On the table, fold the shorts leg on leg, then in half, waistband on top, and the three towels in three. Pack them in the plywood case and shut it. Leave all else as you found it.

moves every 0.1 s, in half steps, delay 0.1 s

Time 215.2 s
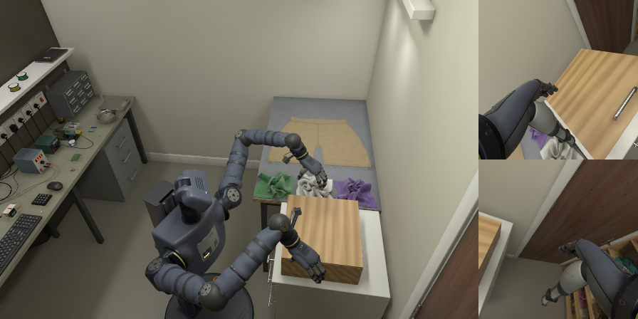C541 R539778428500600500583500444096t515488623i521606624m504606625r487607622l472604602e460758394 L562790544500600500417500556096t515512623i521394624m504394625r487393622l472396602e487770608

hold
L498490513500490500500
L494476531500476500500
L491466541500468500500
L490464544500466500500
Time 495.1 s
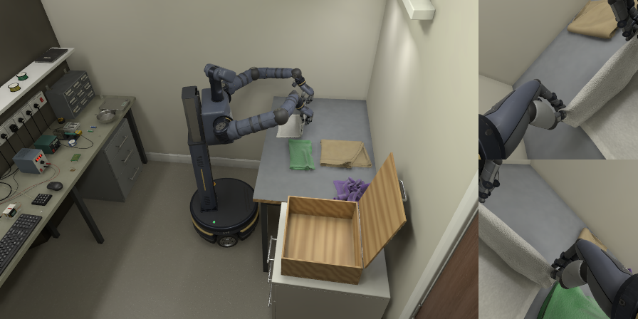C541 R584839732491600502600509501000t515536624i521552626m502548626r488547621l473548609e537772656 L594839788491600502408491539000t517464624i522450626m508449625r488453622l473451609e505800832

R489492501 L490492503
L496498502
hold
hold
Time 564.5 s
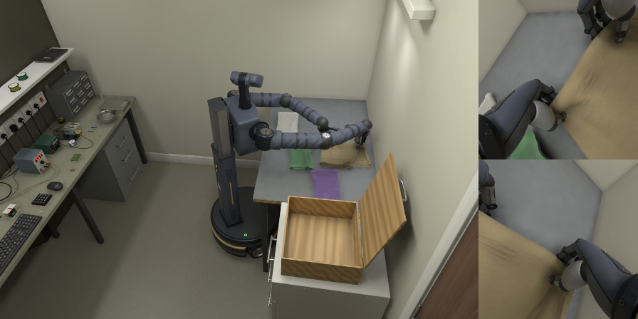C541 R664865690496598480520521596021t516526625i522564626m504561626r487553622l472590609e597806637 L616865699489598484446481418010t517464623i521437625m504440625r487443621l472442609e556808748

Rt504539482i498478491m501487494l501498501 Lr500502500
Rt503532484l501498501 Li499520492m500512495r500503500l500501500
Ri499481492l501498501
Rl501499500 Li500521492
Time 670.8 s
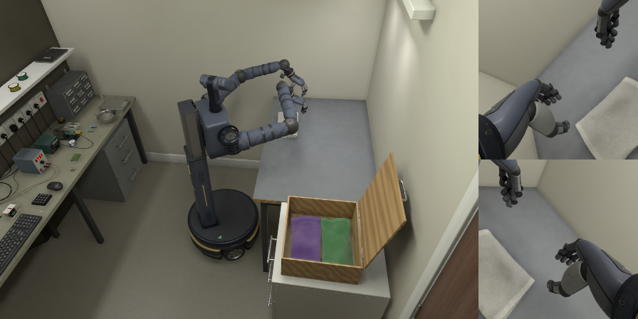C541 R572818731500600500599500511049t515515624i520579626m504579625r487580622l472581609e550786649 L580818782500600500408500538049t515485624i521421625m504421625r488420622l473418609e483791806

hold
hold
hold
hold
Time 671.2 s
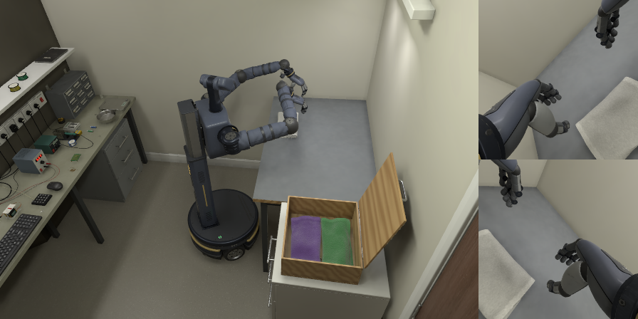C541 R572818732500600500599500511049t515515624i520579626m504579625r487580622l472581609e550786649 L580818782500600500408500538049t515485624i521421625m504421625r488420622l473418609e483791806

hold
hold
R499512503 L501512502 B500500500
R499528503501500502500 L500528504501500502500
R499546507500502504500 L501546506502500504500
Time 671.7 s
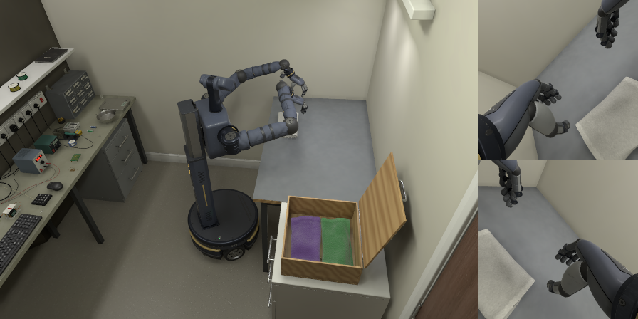C541 R572820732500600500599500511049t515515624i520579626m504579625r487580622l472581609e550788650 L580820782500600500408500538049t515485624i521421625m504421625r488420622l473418609e483793807

R500556509 L501556506502500504500
R499562507500502504500 L501562506502502504500
R498562505500500504500 L501560506502502504500
R498562505500500504500 L500560504502500504500
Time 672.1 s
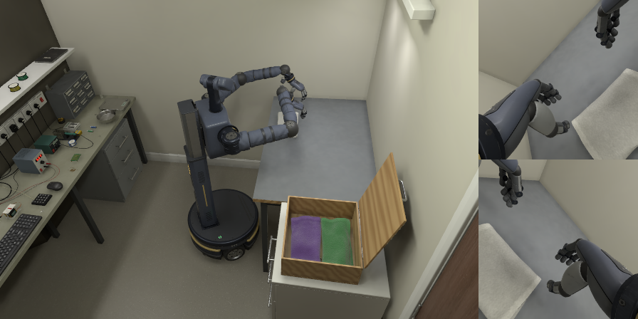C541 R572830733497600500599503510049t515515624i520579626m504579625r487580622l472581609e551793651 L580830784498600501408497539049t515485624i521421625m504421625r488420622l473418609e483797807

R498562505500502504500e499524507 L500562504502500504500
R498562505500502504500 L498562505502500504500e502520499
R497560504500502504500 L499562503502500504500e499520498
R499562503 L499562503502500504500e503520496
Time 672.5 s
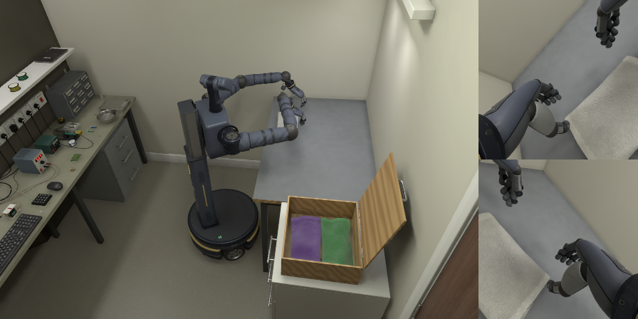C541 R571844735494600499599506509049t515515624i520579626m504579625r487580622l472581609e550799651 L580844785495600502408494539049t515485624i521421625m504421625r488420622l473418609e483802806

R498562501499502503500 L498562501502502504500
R496562502499500503500 L498562501
R496560502 L496560502
R498548501 L496548502
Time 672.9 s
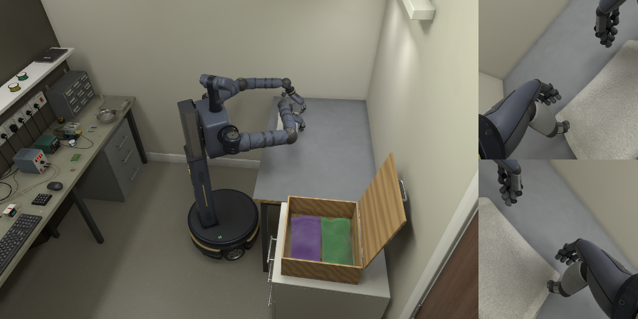C541 R571857735491600499599509508049t515515624i520579626m504579625r487580622l472581609e550806652 L579857785492600503409492540049t515485624i521421625m504421625r488420622l473418609e483807806

R497534499 L498534501
R497516499 L499516498
hold
R500502500
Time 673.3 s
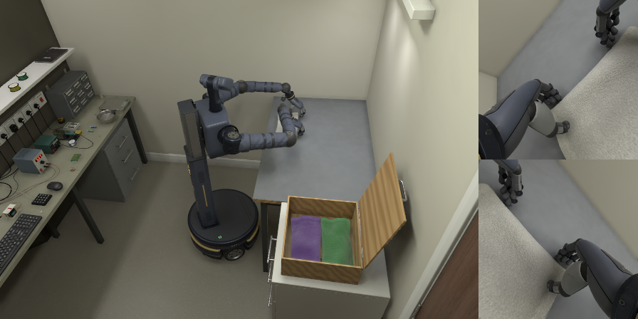C541 R570865735491600499599509509049t515515624i520579626m504579625r487580622l472581609e549811652 L579865786492600503409492540049t515486624i521421625m504421625r488420622l473418609e483811805

Rt500499500
Rt500504500i501495499m500496500r500496500l500495500 L500502500501500502500t500495500i500504500m500504500r500505500l500505500
R497502499499500503500i501494499m500495500r500495500l500494500 L498502501502500504500i500505500
R496502500500500504500t500505500i500494500m500495500r500495500l500494500 L496502502502500504500t500495500i500505500m500504500r500506500l500505500
R496502500500500504500i500496500m500495500r500495500l500495500 L496502502502500504500t501496500i500505500m500504500r500506499l500505500
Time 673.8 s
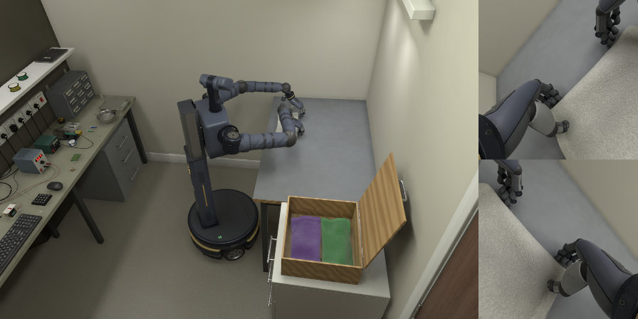C541 R570865735490600499599510509043t515517624i521575625m504576625r487576622l472577609e549811652 L578865786491600504409490540044t514484624i521424625m504424625r488424622l473422609e483811805

R497502499500500504500t500504500i500496500m500495500r500495500l500494500 L496502502500500504500t500496500i500505500m500504500r500506499l500505500
R497502499500502504500i500495500m500495500r500495500l500495500 L496502502500500504500t500496500i500505500m500504500r500505500l500505500
R495502498500500504500t501504500i500495500m500495500r500495500l500495500 L496502502502500504500t500496500i500505500m500504500r500504500l500505500
R495500498498500505500i500495500m500495500r500494500l500495500 L496502502502500504500t500496500i500505500m500504500r500504500l500505500
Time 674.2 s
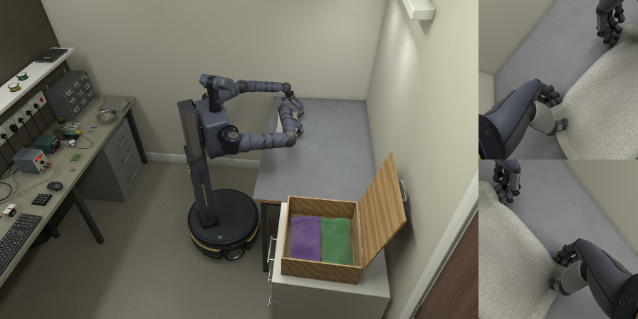C541 R569865735486599499599514508033t514521624i521569625m504569625r487569622l472570609e549811652 L577865786488599505409486539033t515479624i521431625m504430625r488431622l473429609e484810805

R496500500t500504500i500495500m500495500r500494500l500495500 L496500502503500505500t500496500i500505500m500504500r500505500l500505500
R496502500500500504500i500494500m500495500r500494500l500495500 L496502502503500505500t500495500i500506500m500504500r500505500l500505500
R496502500499500507500t500504501i500494500m500494500r500494500l500495500 L496502502503500505500t500495500i500506500m500504500r500505500l500505500
R496502500499500510500t500504500i500494499m500494499r500494500l500495500 L495502503504500507500t500495500i500506499m500504500r500505500l500505500
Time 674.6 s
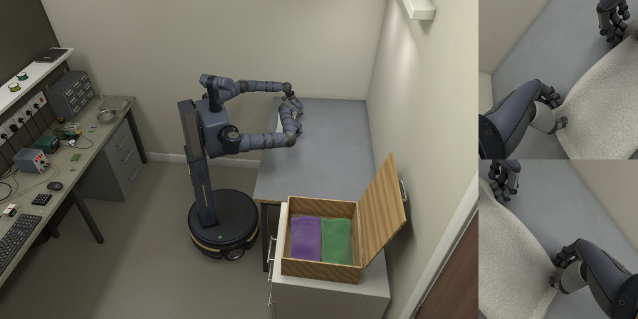C541 R568865735483599499598517508024t515525624i521564626m504565626r487563622l472564609e549811652 L577865786484599507410483539025t515475624i521436626m504434625r488436622l473434609e485809804

R496502500499500510500t500505500i500493499m500494499r500494500l500495500 L495502503503500510500t501495500i500507499m500504500r500505500l500505500
R495502498500500509500t500506500i500493500m500494500r500494500l501495500 L497502504503500510500t501495500i500506500m500504500r500505500l500505500
R495502498500500509500m500495500r500494500l501495500 L497500504504500507500t500495500i500506500m500504500r500505500l500505500
Rt500506500i499492499m500494500r500494500l500495500 L496500502503500505500t500494499i500507499m500504500r500505500l500505500
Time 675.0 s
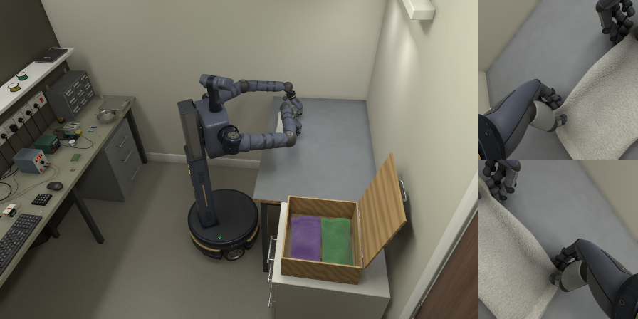C541 R567865735476597499597524508013t515530625i522559627m504557626r487554622l472557609e549812652 L576865787478597509411476539015t515471625i521441626m504440625r488443622l473442609e487808802

R496502500t500507499m500493499r500494499l500495500 Lt500493499i499504499m500505500r500505500l500505500
Rt500508499i499496498m500493499l500495500 L497502504t500493500m500505500r500505500l500505500
Rt501503500m500493499 Lt500498500m500505500r500505500l500505500
R499504498t501510498i500492498m500496498 Li500503499m500506499r500505500l500504500
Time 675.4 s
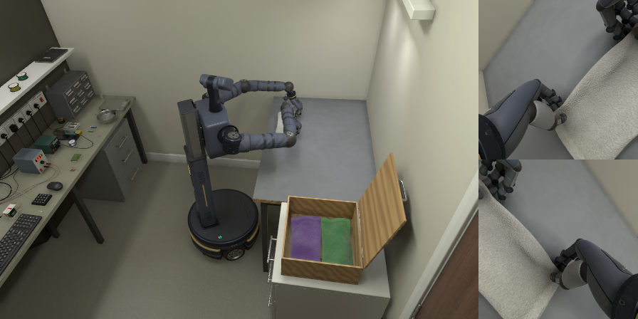C541 R566865735474597498596526508008t514532625i521557626m504553627r487548621l472550609e549812653 L575865787476597510412474539011t515468626i521442627m504444626r488449622l473448609e488808802

Rt503525491i499483495m501492495l500499500 Lm500507499
Rt505538482i498476490m501488493 Lm500507499
Rt506542478i497475488m501486492 Lt501488497i500507498m500503498r500500499l500499500
Rm501486493 Lt502473491i499514495m501507496
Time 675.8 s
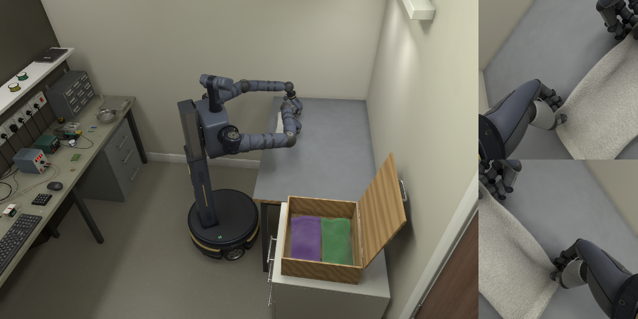C541 R566865735474597498596526508004t515534625i521553626m504553626r487548621l472549609e549812653 L575865787476597510412474539011t515470625i521443626m504447627r488453622l473451609e488808802

Lt505460482i498521491m501511494
Lt505458479i498522489m501513493
Ll500501500
Li497522490r500501500
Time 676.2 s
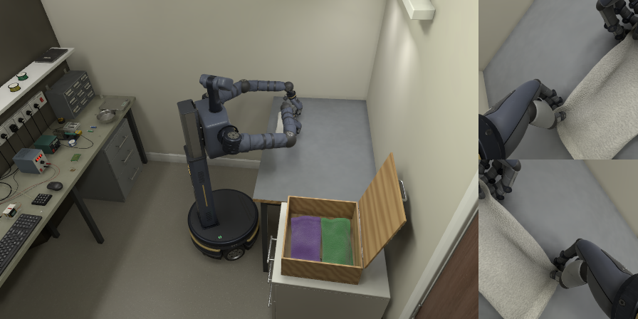C541 R566865735474597498596526508003t516535625i523553626m509553627r487548621l472549609e549812653 L575865787476597510412474539004t515465624i522445626m505446627r487452622l473450609e488808802

R500498500 L499496503i498523489
R500488500 L499486503m500515492
R498472501500500496500 L497470504498498496500t505461479
R491458500501498490500 L493458504495498491500e477480521
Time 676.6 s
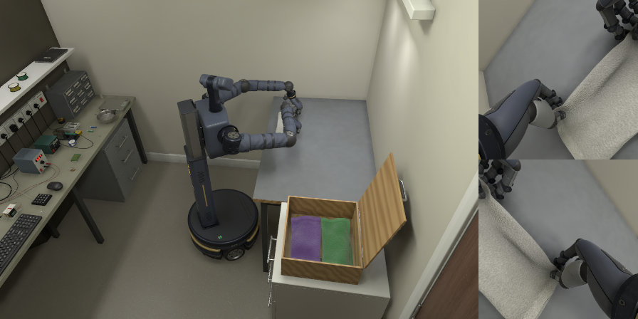C541 R566864735474597498596526508003t517535625i523553626m509553627r487548621l472549609e549811653 L575864787476597510412474539004t515464624i522445626m505445627r487452622l473451609e487807802

R482452501502498487500e505472497 L483452502493500488500
R478452501504500486500e505470493 L475450504492500486500
R474454503503498485500 L472450504491500487500
R474454503503498485500 L474452503491500487500
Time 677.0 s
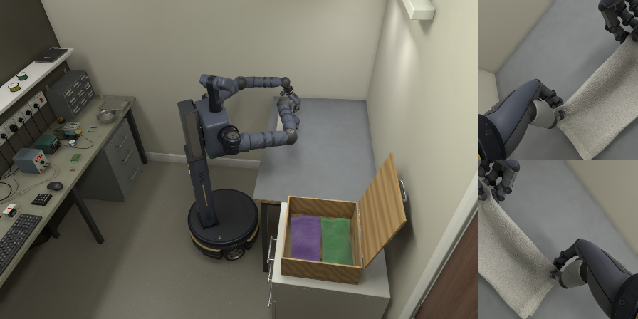C541 R563853736484599500598516509002t517536624i522553626m509553627r487547621l472549609e550805652 L571853788485599505409484539003t515463624i522445626m504445627r487452622l473451609e478804810

R477454503502500487500 L476452502494500489500
R480452502500500491500 L478450501497498490500
R482452501498500492500 L480450502498498492500m501515492
R482452501499500494500 L480452502498500492500
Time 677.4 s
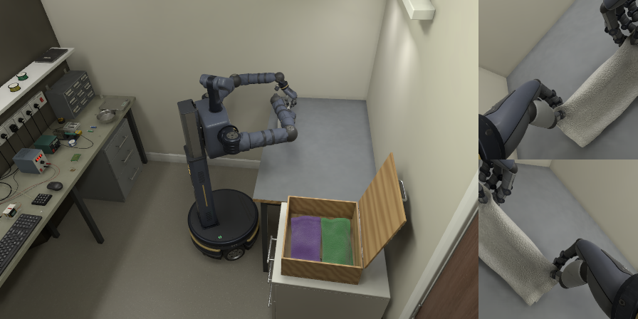C541 R559844736492600501599508510002t517536624i522553626m509554627r487547621l472549609e550801653 L567844788492600502408492539003t515463624i522445626m504445627r487452622l473451609e472802813

R483452502499498494500e498460508 L482452501498500492500
R484452500498498492500e497444506 L482452501499498494500
R486458499499500494500e496448505 L484456500499498494500
R490468499500500496500e495456503 L488468500
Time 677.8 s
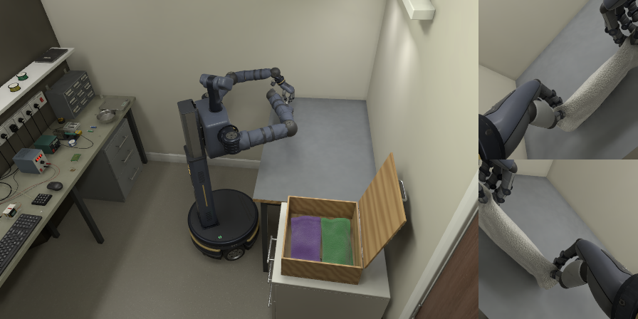C541 R555833736498600500599502510002t517536624i522553626m509554627r487547621l472549609e549790655 L563833788498600501408498538003t515463624i522445626m504445627r487452622l473451609e466799816

R496480500 L494480501499500498500
L497492499499500498500
hold
hold
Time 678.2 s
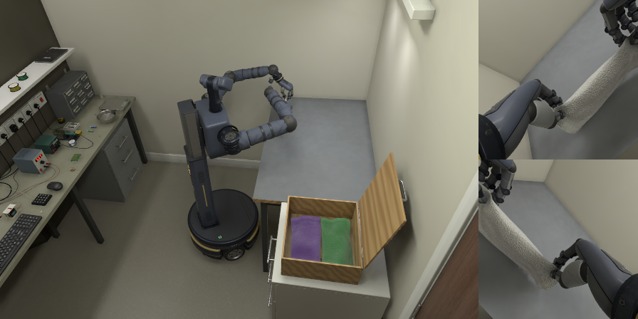C541 R554829736500600500599500510002t517536624i522553626m509554627r487547621l472549609e549786655 L561829788500600500408500538003t515462624i522445626m504445627r487452622l473451609e464798817

hold
hold
hold
hold
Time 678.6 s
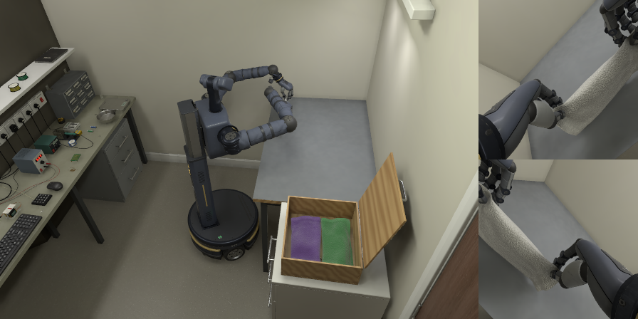C541 R554829736500600500599500510002t517536624i522553626m509554627r487547621l472549609e549786655 L561829788500600500407500538003t515462624i522445626m504445627r487452622l473451609e465798817

hold
hold
hold
hold
